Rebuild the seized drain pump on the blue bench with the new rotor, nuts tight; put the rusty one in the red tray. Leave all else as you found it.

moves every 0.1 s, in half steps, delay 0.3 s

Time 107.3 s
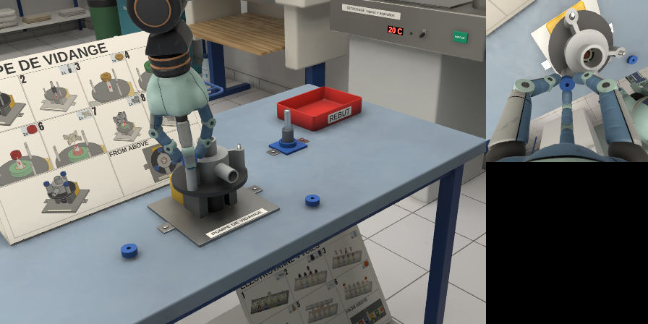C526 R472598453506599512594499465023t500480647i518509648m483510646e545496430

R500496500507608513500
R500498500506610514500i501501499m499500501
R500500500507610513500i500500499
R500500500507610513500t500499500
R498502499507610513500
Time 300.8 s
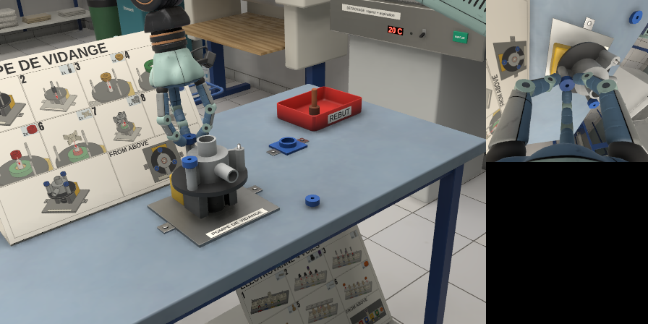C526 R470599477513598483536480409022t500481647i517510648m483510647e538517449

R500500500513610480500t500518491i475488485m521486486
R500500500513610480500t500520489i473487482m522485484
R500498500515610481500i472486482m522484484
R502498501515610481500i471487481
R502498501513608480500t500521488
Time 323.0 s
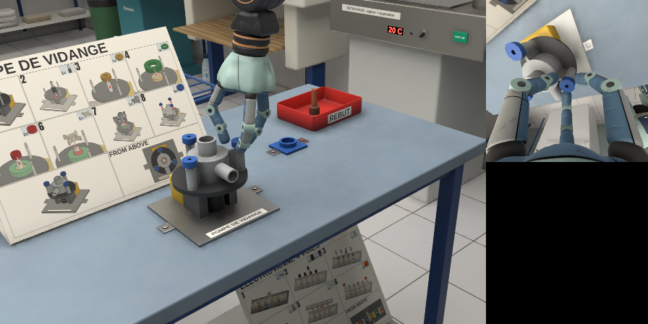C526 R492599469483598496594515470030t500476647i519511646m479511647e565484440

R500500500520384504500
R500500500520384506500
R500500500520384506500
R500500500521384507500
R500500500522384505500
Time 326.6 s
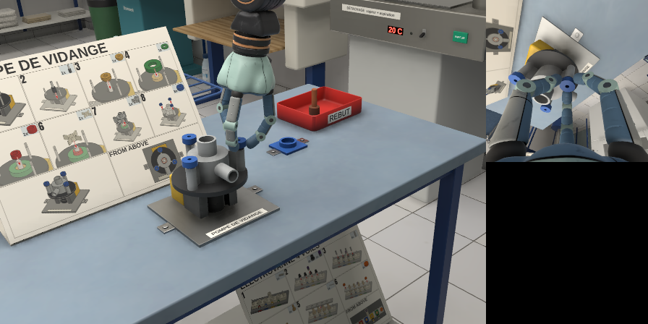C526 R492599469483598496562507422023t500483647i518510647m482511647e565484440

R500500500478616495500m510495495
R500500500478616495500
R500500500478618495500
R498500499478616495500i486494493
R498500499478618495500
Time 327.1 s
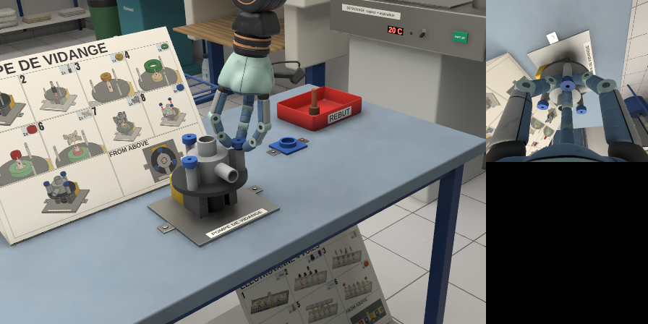C526 R492599469482598496469491405020t500483646i517508647m484509647e565484440

R498500499480616496500
R498500499480616496500
R498500499477618497500
R496500500477616497500
R496500500477616497500
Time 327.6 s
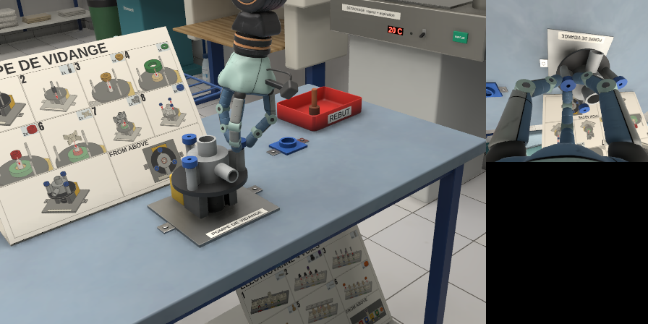C526 R493599469482598497403482486019t500483646i517508647m485509646e565484440

R496500500478616495500i485495493m508496497
R497500501478616495500
R497500501480618496500
R497500501479618498500
R497500501477616497500
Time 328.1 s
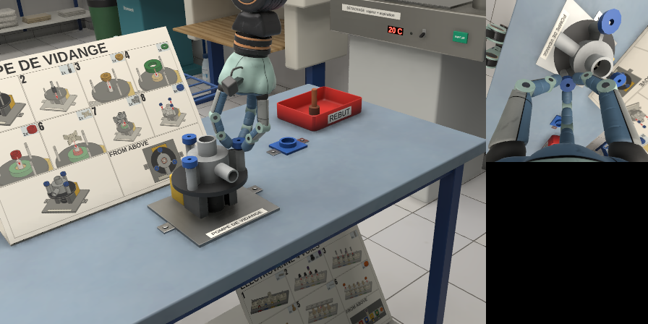C526 R493599469483598496444493583019t500482646i517508647m485508645e565484440

R496500503477618497500
R496500503478616495500t501509496m508498498
R497500501478616495500
R497502501478618495500
R499502502480616496500
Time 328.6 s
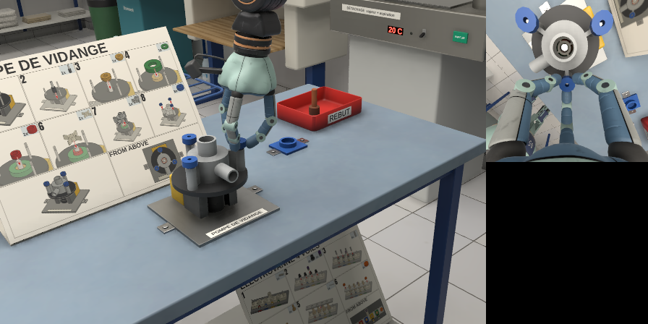C526 R493599468482598496548512587020t500482647i516508647m485508645e565484440

R499502502480616496500t501509496i488494494
R499502502480608496500
R499502502487566500500
R499502502496526500500m510497495
hold
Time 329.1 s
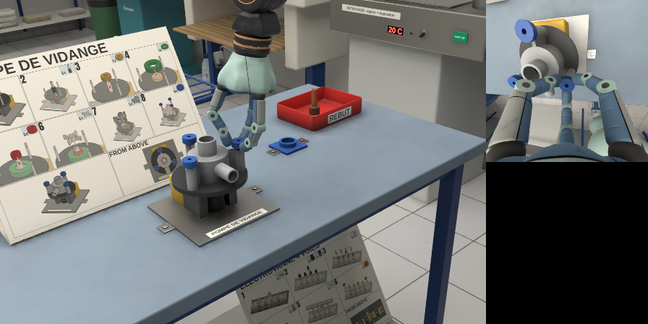C526 R492599468482598496598518494020t500482647i515508646m484509646e565484440

hold
Rt500507497i491495496m508497497
Rt500502499i497498499m503499499
R499500502499496502500t500499500i501500500m499501500
R499500502501486503500t500497500i503502500m497502500
R500496500510448503500t500496500i503502500m497502500
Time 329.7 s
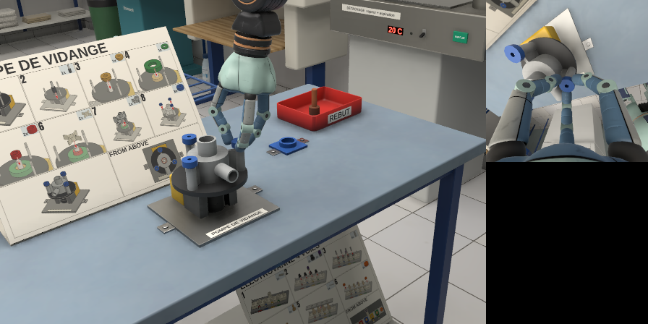C526 R492599469482598496592516464020t500482647i515508646m483509646e565484440

R500494500518408505500
R500494500522386505500
R500498500522384505500
R500500500522384505500
R500500500521386507500i501501500
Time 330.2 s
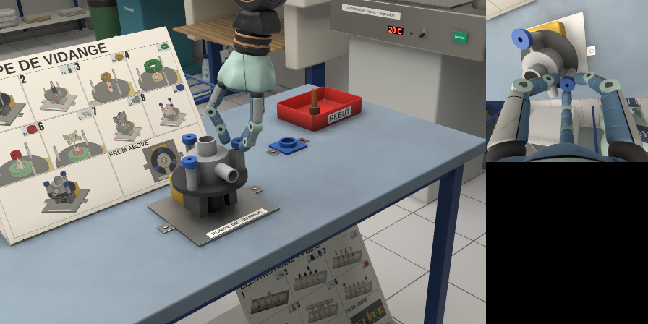C526 R492598469481598495598519502028t500478647i519511646m480511646e566483440

R500500500521384507500
R500500500522384505500
R500500500522386505500
R500500500522382505500
R500500500522384505500
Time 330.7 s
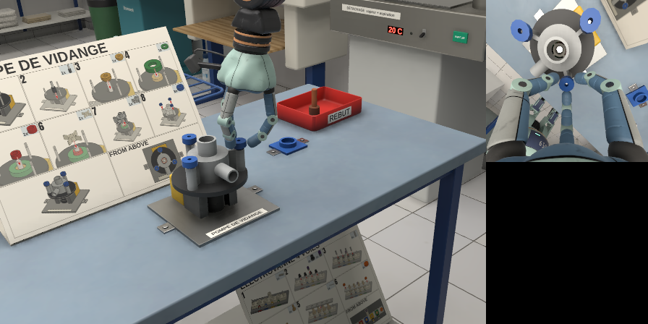C526 R492598469481598495541512590030t500477647i520511646m480511647e566483440

R500500500522384505500
R500500500521384507500
R500500500521384507500
R500500500522384505500
R500500500524382506500
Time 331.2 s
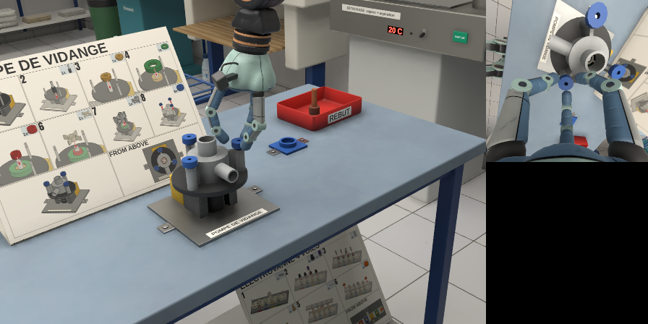C526 R492598469482598496439492579030t500477647i520512646m480511647e565483439

R500500500524384506500
R500500500522386505500
R500500500522384505500
R500500500522386505500
R500500500522384505500
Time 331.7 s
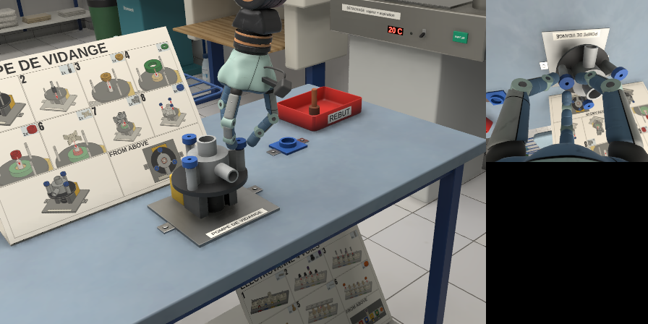C526 R492598469481598496404481480030t500477647i520512646m480511647e566483439

R500500500522384505500
R500502500522386505500
R500504500521384507500
R500506500521384507500
R500506500522392505500
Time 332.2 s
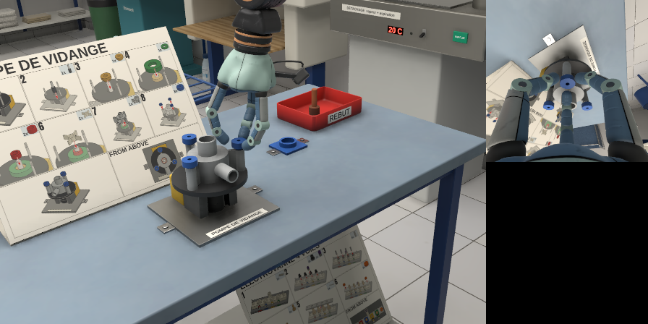C526 R492598469481598496475491404030t500477647i520512646m480511647e566483439

R500504500514434503500
hold
R500500500500496500500
hold
hold
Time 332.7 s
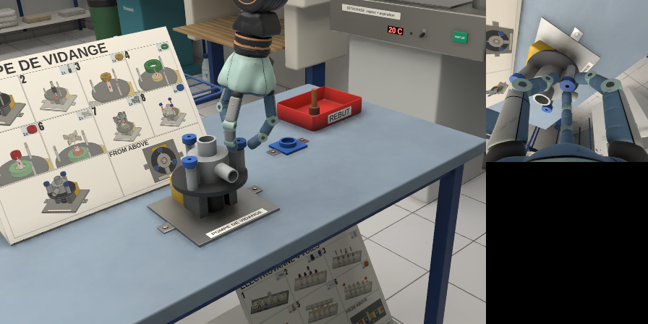C526 R492599469481598495563508423030t500477647i520512646m480511647e565484440

R500500500500502500500t500506500i496497500m504498500
R500500500500504500500
R500500500500506500500t500506500i496497500m504498500
R500500500497514501500i500500499m505498500
R500500500489552499500t500503498i496498498m503498498
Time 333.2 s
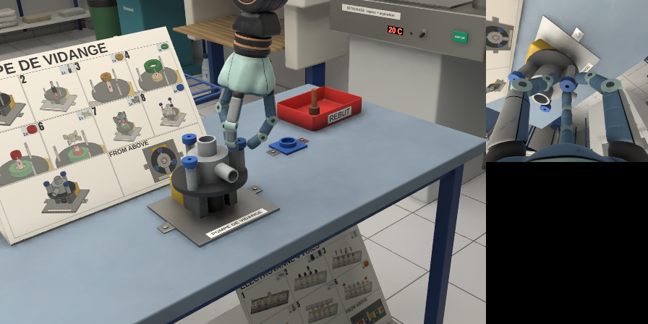C526 R492599469481598495564508424028t500478647i519511647m480511647e565484440

R500502500482592495500t500506497i491496496m507496496
R500502500478612495500t500509496i488494495m509493495
R500500500478616495500t500509496i487494494m510492494
R500500500476616494500
R500500500476616494500
